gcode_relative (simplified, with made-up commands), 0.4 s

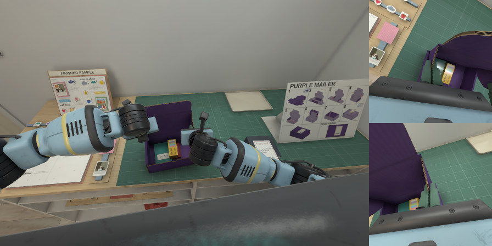R 497 -109 155, 85 -4 -53, -6 -100 -2, 2. L 489 90 169, 49 6 -87, 17 -99 2, 2. Base. Camera 106 -12 630, 66 -11 -74, -16 -99 0

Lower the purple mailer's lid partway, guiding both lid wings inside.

T1 G91 G1 X-1.3 Y0.8 Z-1.0 A0.1 B-0.8 C-0.7 S0.0
T2 G91 G1 X-1.0 Y-0.4 Z-0.2 A-0.4 B-0.4 C0.6 S0.1
